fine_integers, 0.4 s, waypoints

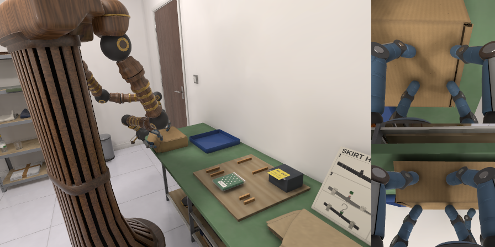R 514 107 70, 60 -29 -75, 78 41 47, 81, tips 0 -48 177, 45 0 176, -3 52 178, -51 4 178. L 675 215 98, 0 0 -100, -34 94 -1, 89, tips 0 55 178, 55 0 178, 0 -54 178, -54 0 178. Base. Camera -478 -1097 710, 71 63 -32, 64 -76 -8
51373,10693,7025,13984,19767,1543,8126,0,-4844,17698,4541,4,17586,-317,5242,17774,-5090,440,17758,67521,21534,9822,-5364,30915,-89,8930,0,5489,17837,5470,-4,17819,30,-5401,17839,-5447,3,17826,0,0,0

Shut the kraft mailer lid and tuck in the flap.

52227,10156,5526,12399,17543,1950,7700,0,-4778,17806,4781,-48,17784,-12,4796,17774,-4753,22,17760,67532,21594,9361,-5347,30942,-83,8999,0,5483,17934,5507,10,17852,17,-5449,17863,-5506,-24,17870,-1,14,0
